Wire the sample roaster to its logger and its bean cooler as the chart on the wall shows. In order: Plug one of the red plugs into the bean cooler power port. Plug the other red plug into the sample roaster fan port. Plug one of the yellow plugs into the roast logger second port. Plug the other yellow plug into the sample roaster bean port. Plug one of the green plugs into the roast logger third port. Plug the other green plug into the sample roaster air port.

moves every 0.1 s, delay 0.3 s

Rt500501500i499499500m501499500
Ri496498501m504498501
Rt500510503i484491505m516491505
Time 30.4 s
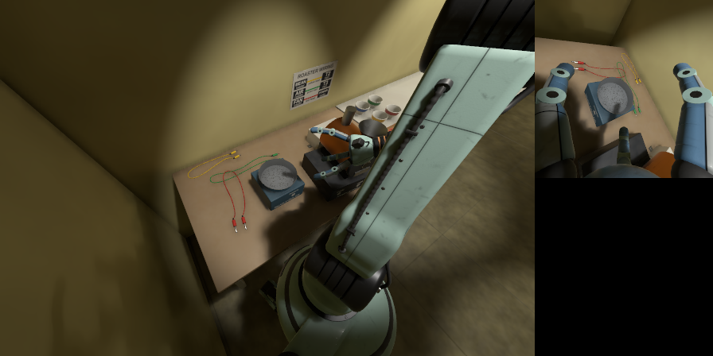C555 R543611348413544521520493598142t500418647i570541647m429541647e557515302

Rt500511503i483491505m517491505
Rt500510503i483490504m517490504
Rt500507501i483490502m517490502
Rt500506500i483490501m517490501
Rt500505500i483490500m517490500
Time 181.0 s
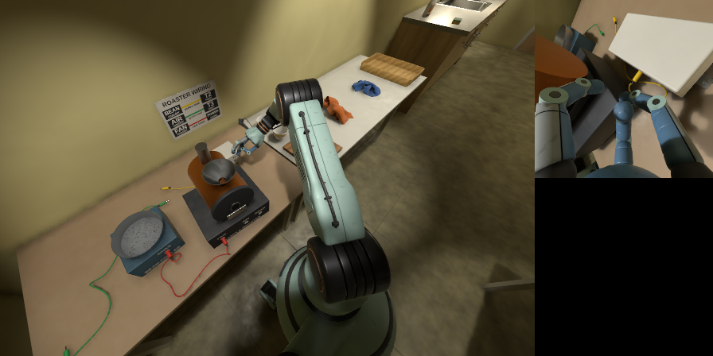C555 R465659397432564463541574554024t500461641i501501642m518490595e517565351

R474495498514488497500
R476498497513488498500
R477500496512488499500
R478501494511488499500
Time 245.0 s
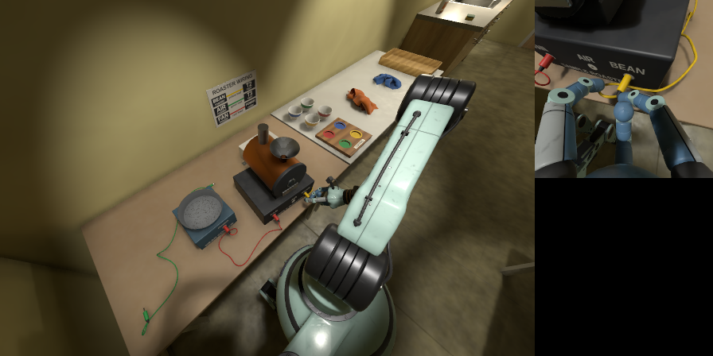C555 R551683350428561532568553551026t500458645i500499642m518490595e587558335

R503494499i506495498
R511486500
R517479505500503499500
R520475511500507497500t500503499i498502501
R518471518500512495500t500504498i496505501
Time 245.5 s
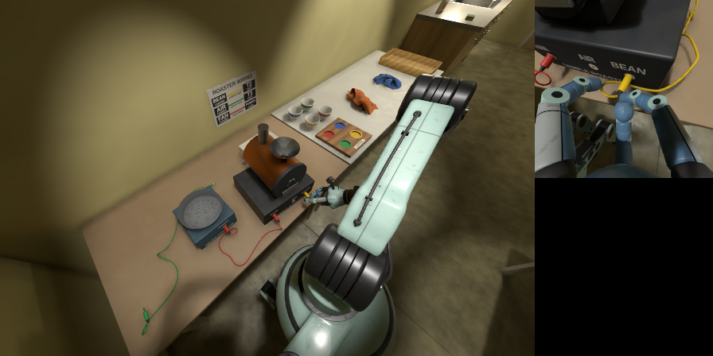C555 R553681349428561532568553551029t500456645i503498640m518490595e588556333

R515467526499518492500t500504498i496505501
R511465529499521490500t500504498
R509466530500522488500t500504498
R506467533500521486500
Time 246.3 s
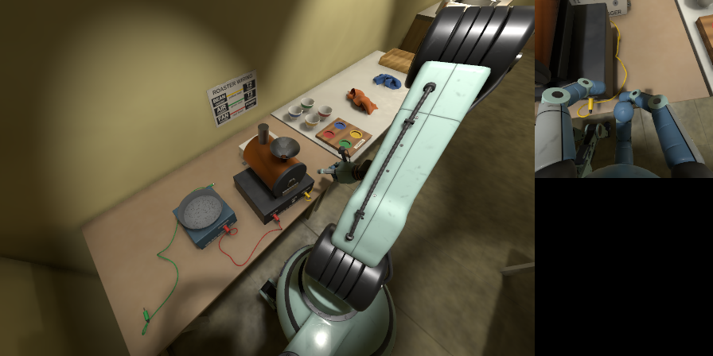C555 R565654371466575557594532513023t500464641i501500641m518490595e559524317

R469481551500496484500
R463482550501495485500
R460483547501495486500
R455483544502496487500
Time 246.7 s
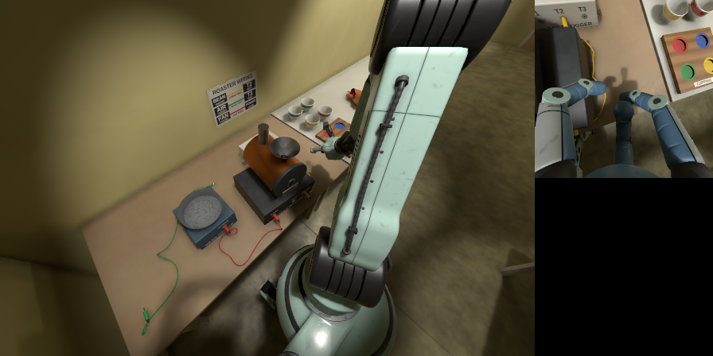C555 R557644392490581558600507507022t500464641i501500641m518490595e542519315

R452484542503497488500
R448485538503499489500
R445485534503501491500
R441489528504504493500
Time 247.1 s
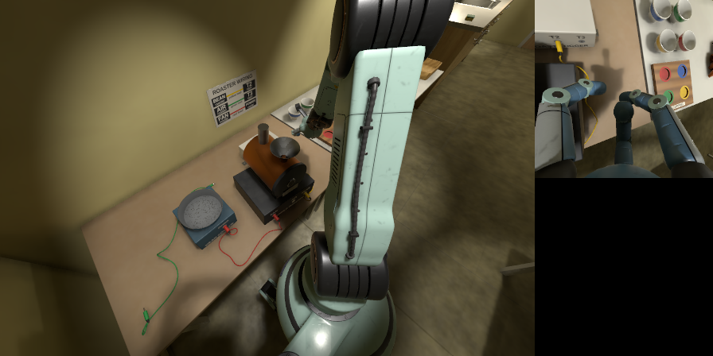C555 R539637412503581559598486513022t500464641i501500641m518490595e530522318

R440495521504508495500
R439503511503513497500
R440512500501517499500
R443521491501520502500
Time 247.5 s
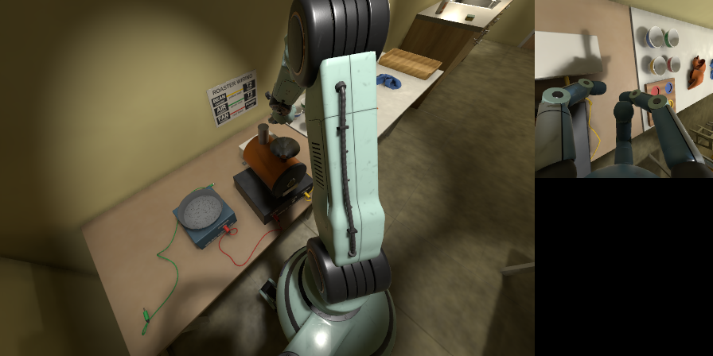C555 R515632425516577562596474508022t500464641i501500641m518490595e517528323

R447528483501522504500
R450531477501522505500
R453532473501521505500
R455533470501520505500
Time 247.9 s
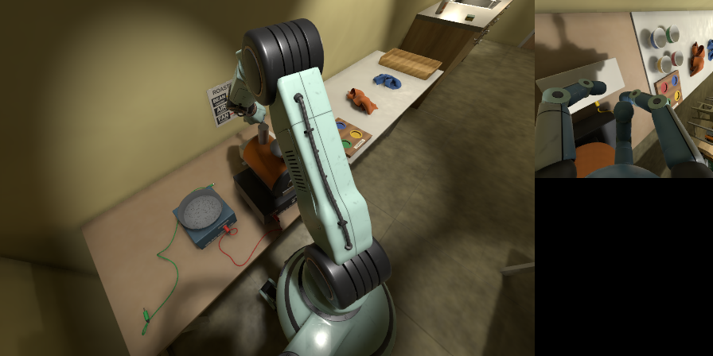C555 R489638424532576556595474482022t500464641i501500641m518490595e500540328

R456533468501519505500
R456532465501518504500
R457531463501517504500
R458530461501517504500
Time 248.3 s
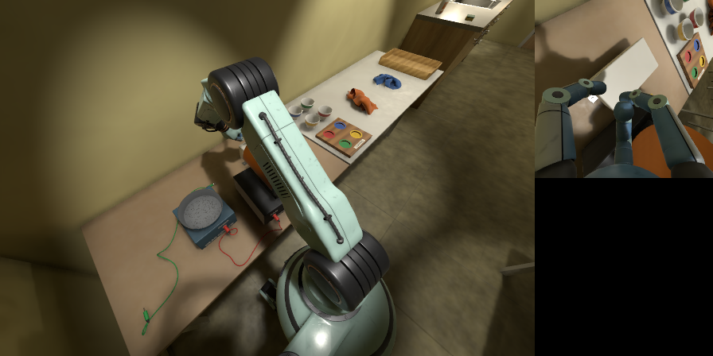C555 R469653411542579546586482452022t500464641i501500641m518490595e485554328

R459530459502516504500
R461529458502515503500
R463528456502514503500
R467524459502512502500
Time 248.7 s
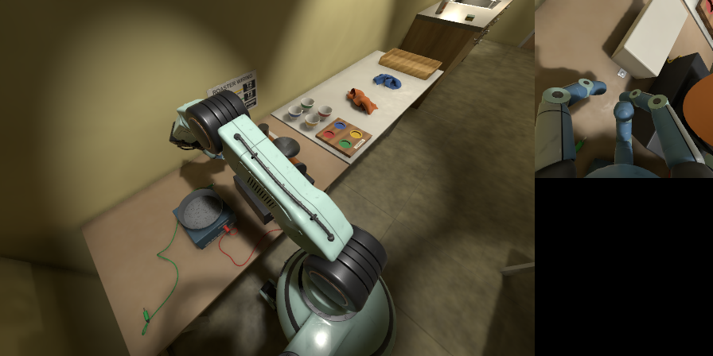C555 R450666394548581535571488431022t500464641i501500641m518490595e472568324

R472520463502511502500
R480516471501508502500
R486511479500505501500
R492506488500503501500
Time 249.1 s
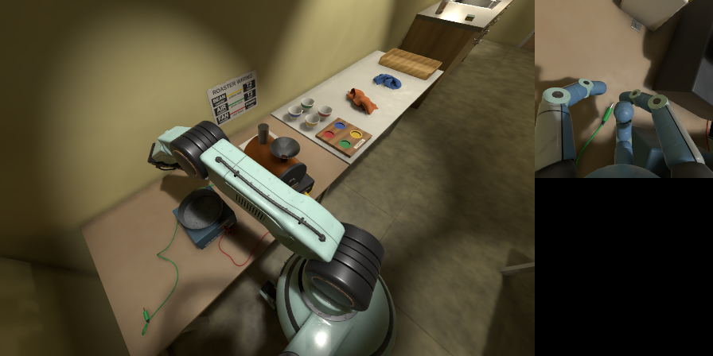C555 R434678375551581528556493417022t500464641i501500641m518490595e462581317

hold
R500500500500500500500
hold
R500501500t500501499
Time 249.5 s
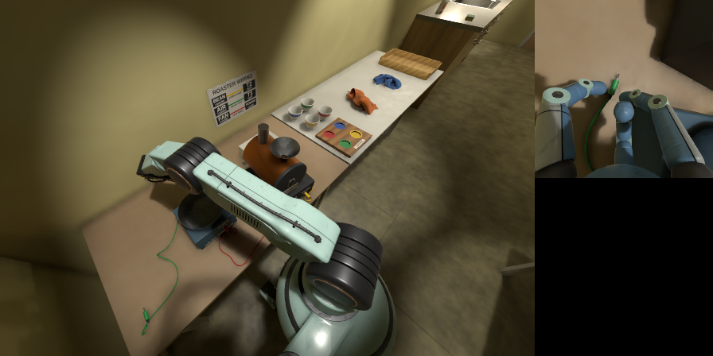C555 R429682367552582525550495413022t500464641i501500641m518490595e460584315

R501506500
R503513501
R503517501
R502516501
R501513501
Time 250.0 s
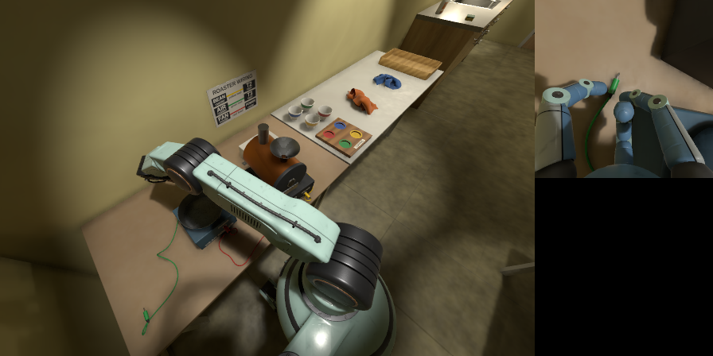C555 R429684367552582525550495414022t500465640i501500641m518490595e460586315

R500511502
R499507501
R500503500
Rt500501498
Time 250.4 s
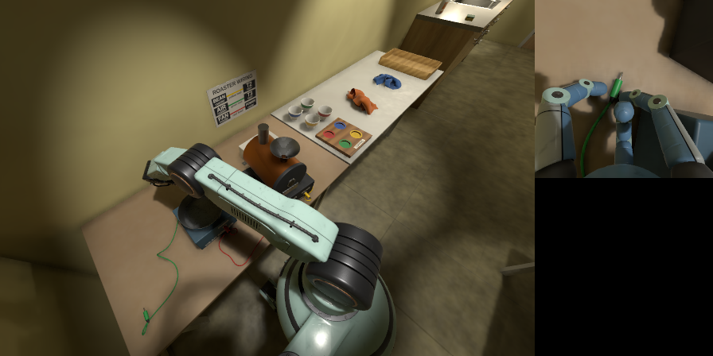C555 R430691368552582525550495414022t500465640i501500641m518490595e459591316

hold
hold
hold
Ri499500501
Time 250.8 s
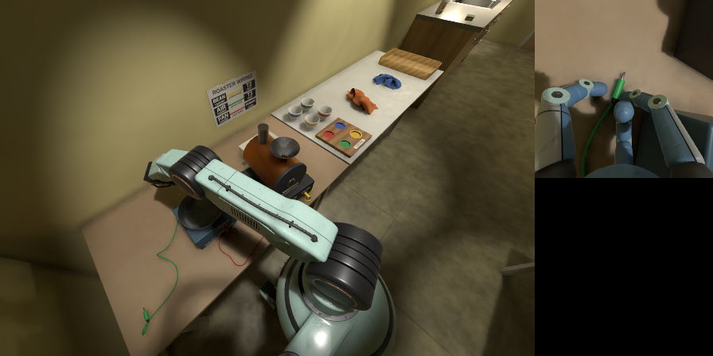C555 R430691368552582525550495414021t500466639i501500641m518490595e459592316

Ri498501501
R500499500
Ri498502501
Ri498502500
Ri499502499
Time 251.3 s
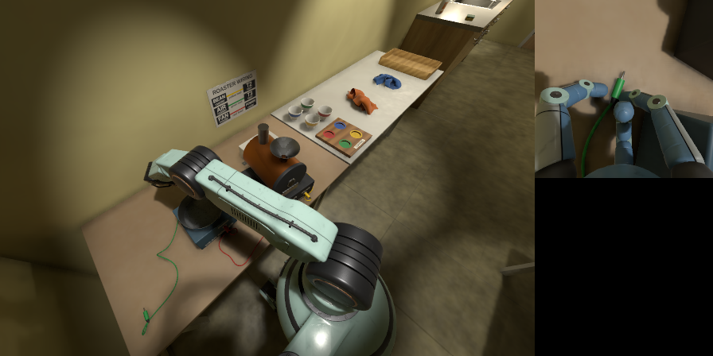C555 R430691368552582525550495414020t500467638i501500642m518490595e459591316

Ri500501499
Ri502501499
Rt500510501i503499499
Rt500507504i502499500
Rt500507503i500499500
Rt500509502
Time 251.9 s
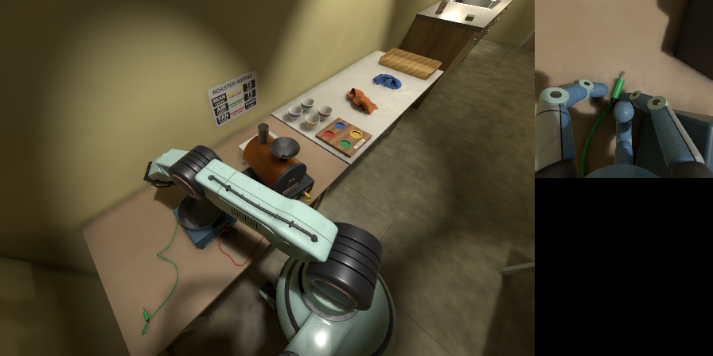C555 R430691368552582525550495414021t500467638i500502641m518490595e459591316

Rt500510500
Rt500512499i499500501
Rt500514495i499498500
Rt500515494i499494500
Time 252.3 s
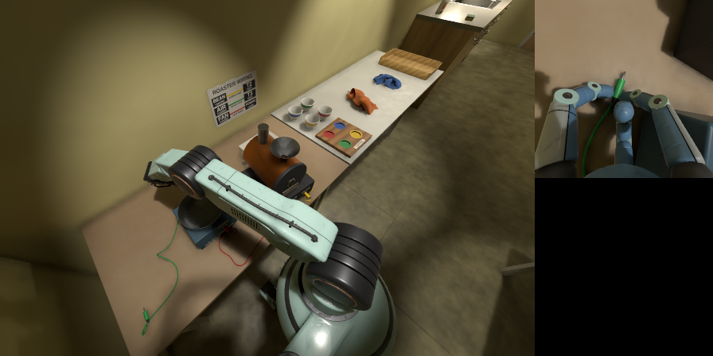C555 R430691368552582525550495414013t500478641i501501641m518490595e459591316

Rt500515493i499489498
Rt500515493i496488496
Ri494487493
Rt500515493
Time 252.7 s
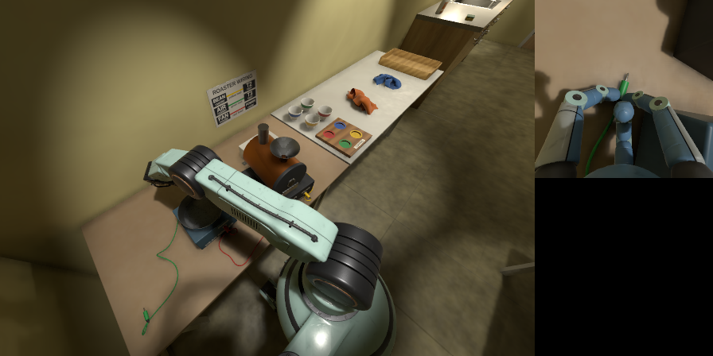C555 R430691368552582525550495414011t500486641i501507644m518490595e459591316

hold
hold
R500499500
R500496500
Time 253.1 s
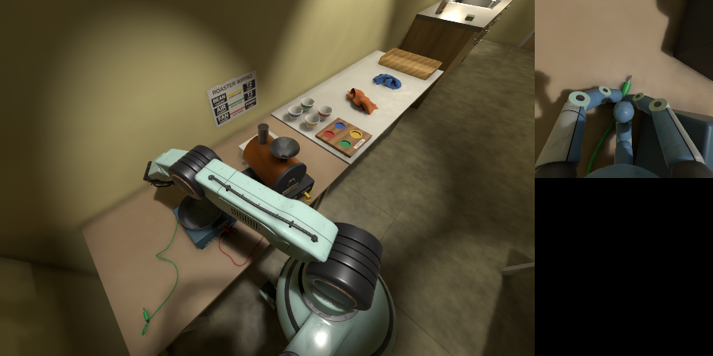C555 R430691368552582525550495414011t500489641i499509643m518490595e459591316

R500491500
R501488500
R500487500
R500487500
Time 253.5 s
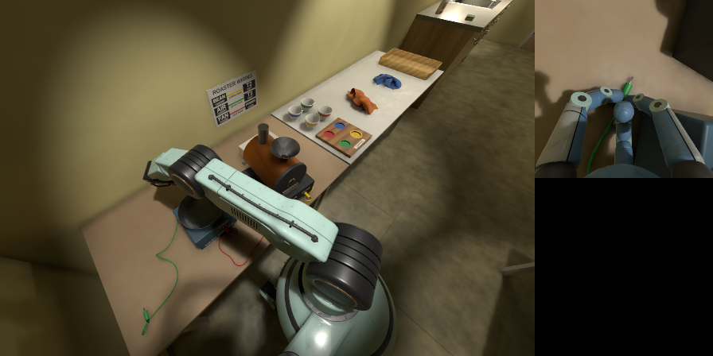C555 R430689368552582525550495414011t500490641i498510643m518490595e460589316

R500492499
R500497500
hold
hold
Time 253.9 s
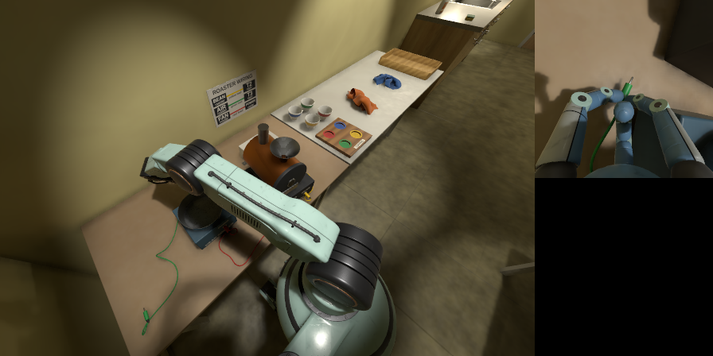C555 R430684368552582525550495414010t500491641i498510643m518490595e460585315

R503490503501499499500
R508480507502497499500
R516474514503497499500
R523472521504496499500
R528473525505494499500
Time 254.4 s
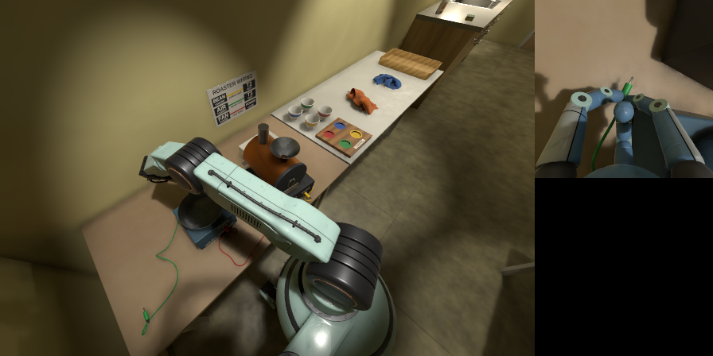C555 R431681369552581527551495414010t500491641i498510643m518490595e461581315

R533474527505492499500
R535475528506491499500
R534476528506491500500
R533476529505493501500
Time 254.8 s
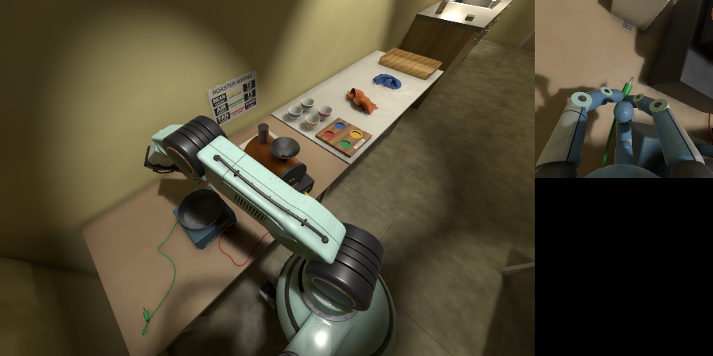C555 R442669379550578536558500418010t500491641i498510643m518490595e469565318

R531476530504496502500
R531476532505497503500
R531476534505497505500
R530476534505496506500
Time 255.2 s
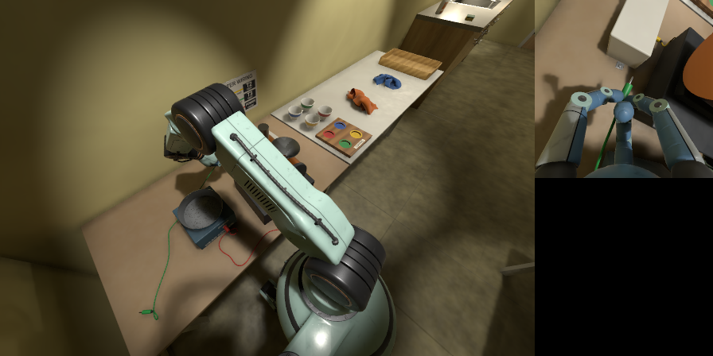C555 R456658392545576548567507426011t500491641i498510643m518490595e479552321

R530476534505494506500
R530478533505494506500
R531478534505495506500
R533479533505495505500
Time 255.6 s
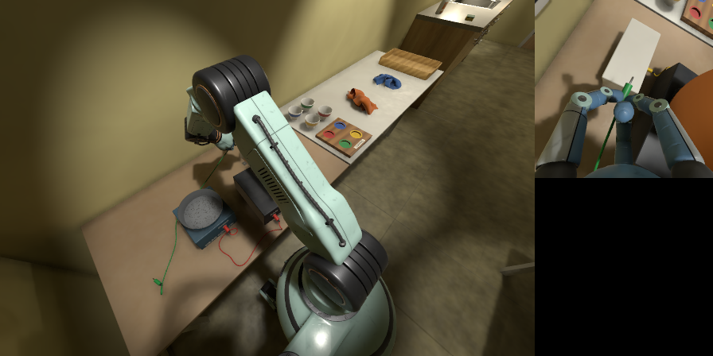C555 R470648407536575556570518431010t500491641i498510643m518490595e491542323

R536482531504494505500
R539484529503491505500
R540485528502487505500
R543488524502486505500
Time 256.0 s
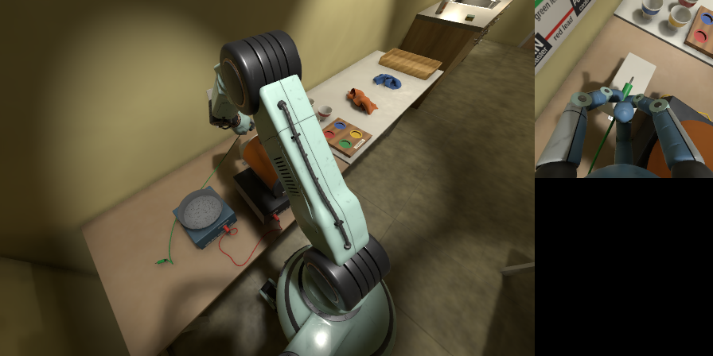C555 R484638422525573563574528438010t500491641i498510643m518490595e503536325

R544492520502486505500
R537498511500481504500
R529503500498475503500
R523506494497473503500
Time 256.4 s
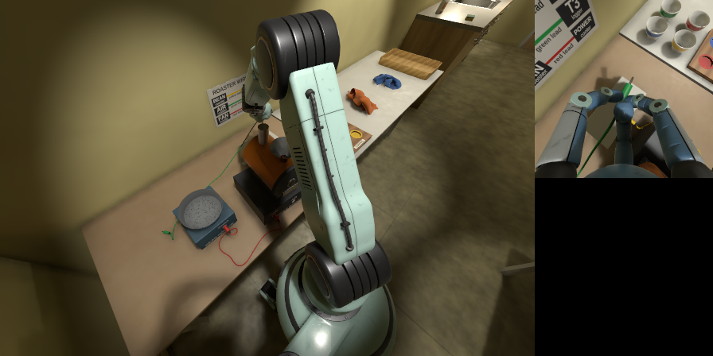C555 R502632433507572569582535454010t500491641i498510643m518490595e517531326

R520509493498472504500
R519514491497471505500
R518518490496471506500
R516525490495472508500
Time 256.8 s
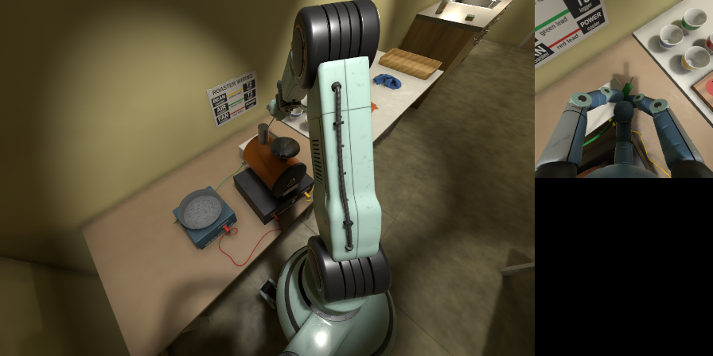C555 R513634433479574564591538486010t500491641i498510643m518490595e529531329

R512529491495472509500
R507530493495472510500
R504528495496473510500
R504528495497473509500
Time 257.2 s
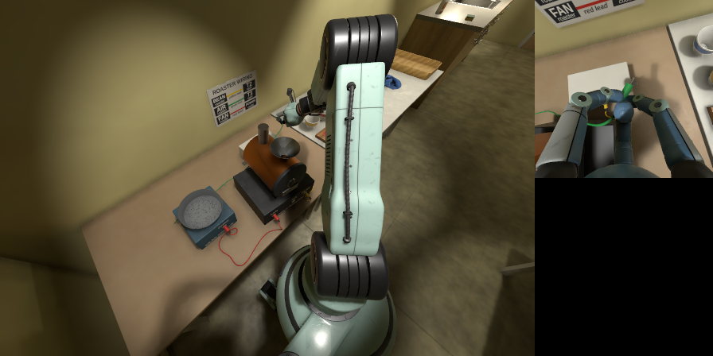C555 R520643428448574543585547522010t500491641i498509643m518490595e542541339

R503528495498476507500
R502531495499484505500
R501532496499492503500
R500528498
